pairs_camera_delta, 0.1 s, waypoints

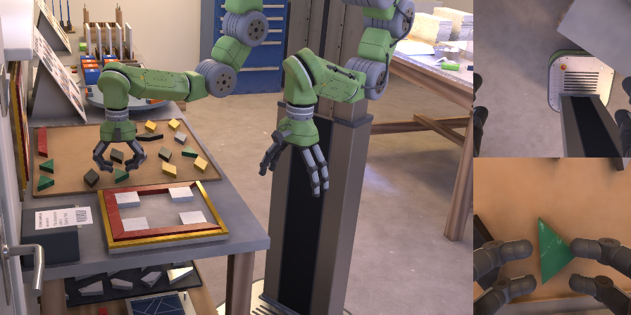R -319 33 1525, -5 92 40, 98 -4 21, 30, tips 18 -23 130, 18 23 130, -18 23 130, -18 -23 130. L 129 47 1277, -5 92 40, -76 -29 59, 126, tips 18 74 147, 18 -74 147, -18 -74 147, -18 74 147. Base. Camera 682, 5 -92 -40

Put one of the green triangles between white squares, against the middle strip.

R: position x=-1 y=+10 z=+4 rotation rx=-0.1 ry=+0.4 rz=+0.1 grip=+1 thumb thumb_x=+0 thumb_y=+1 thumb_z=-1 index index_x=+0 index_y=+0 index_z=+0 middle middle_x=+0 middle_y=+0 middle_z=+0 | L: position x=+0 y=+0 z=+0 rotation rx=+0.0 ry=+0.0 rz=+0.0 | base forward=+0 left=+0 turn_left=+0.0
